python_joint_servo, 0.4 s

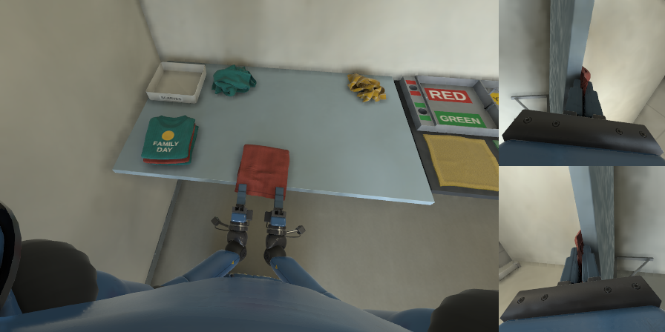R joints -40 -7 62 -139 -66 55, 469 -63 20, 94 1 34, 34 0 -94, 9. L joints -39 -7 62 -140 -66 56, 469 70 19, 94 -1 34, -34 0 94, 8. Torso joints 637. Base. Head 6 58. Camera 99 7 768, 53 6 -85, 10 -99 0
right.servo_j([-0.702, -0.116, 1.079, -2.423, -1.160, 0.953])
right.gripper.move(0.009)
left.servo_j([-0.678, -0.129, 1.090, -2.444, -1.147, 0.973])
left.gripper.move(0.008)
torso.move(0.637)
base.move(0.000, 0.000, 0.000)
head.move(0.104, 1.013)

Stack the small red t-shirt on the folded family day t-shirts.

right.servo_j([-0.727, -0.263, 1.499, -2.103, -0.871, 0.600])
right.gripper.move(0.006)
left.servo_j([-0.703, -0.273, 1.504, -2.125, -0.853, 0.621])
left.gripper.move(0.005)
